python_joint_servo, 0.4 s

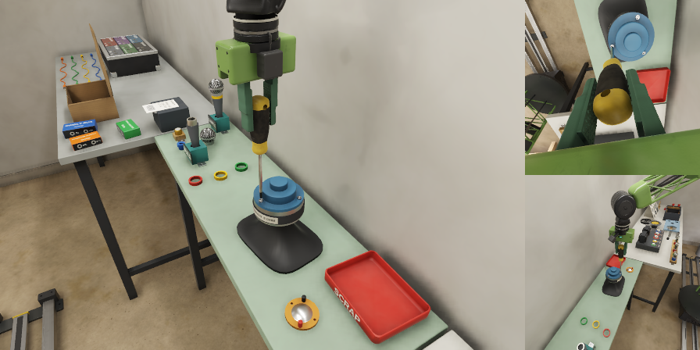R joints 5 38 76 0 66 119, 958 -81 285, 0 0 -100, 83 -56 0, 33. Torso joints 578. Base. Camera 504 -286 530, 75 33 -57, 39 -92 -2
arm.servo_j([0.090, 0.667, 1.323, 0.001, 1.152, 2.075])
arm.gripper.move(0.033)
torso.move(0.578)
base.move(0.000, 0.000, 0.000)

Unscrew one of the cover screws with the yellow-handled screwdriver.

arm.servo_j([0.091, 0.667, 1.327, 0.002, 1.148, 2.654])
arm.gripper.move(0.000)
